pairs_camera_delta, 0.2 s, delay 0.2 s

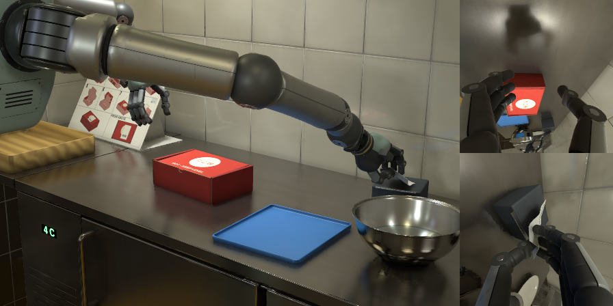R 387 41 1666, 60 40 69, 42 -89 15, 0, tips 0 -6 143, 23 3 145, 0 7 147, -23 4 146. L -221 -113 2049, 31 94 17, 66 -34 67, 72, tips 0 46 145, 23 -44 146, 0 -44 146, -23 -43 146. Base. Camera 632, 0 -96 -28

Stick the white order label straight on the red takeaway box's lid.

R: position x=-5 y=-42 z=-21 rotation rx=+0.0 ry=-0.1 rz=+0.0 grip=+1 thumb thumb_x=+0 thumb_y=+6 thumb_z=-3 index index_x=+0 index_y=+0 index_z=+0 middle middle_x=+0 middle_y=-8 middle_z=-3 ring ring_x=+0 ring_y=-1 ring_z=+0 | L: position x=+0 y=-1 z=-1 grip=+1 thumb thumb_x=+0 thumb_y=+0 thumb_z=+0 index index_x=+0 index_y=+0 index_z=+0 middle middle_x=+0 middle_y=+0 middle_z=+0 ring ring_x=+0 ring_y=+0 ring_z=+0 | base forward=+0 left=+0 turn_left=+0.0
